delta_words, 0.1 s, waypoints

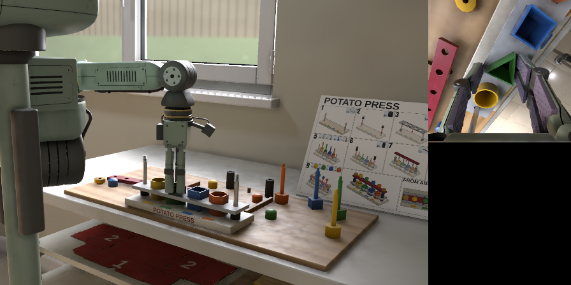R -77 304 1049, 1 100 0, -8 0 -100, 48. Base. Camera 1184, 1 19 98, 100 -3 0

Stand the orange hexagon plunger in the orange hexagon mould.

R up 2 open 2 B501500500
